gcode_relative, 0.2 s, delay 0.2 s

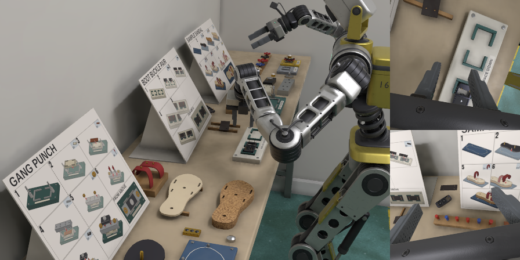R 422 -265 263, 84 22 -50, 27 -96 4, 110. L 373 150 87, 7 -38 -92, -99 -13 -2, 44. Base. Camera 77 1832 766, 24 -89 -38, -96 -27 1

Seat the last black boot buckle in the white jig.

T2 G91 G1 X28.1 Y-43.5 Z0.1 A1.1 B-1.2 C5.4 S44.5
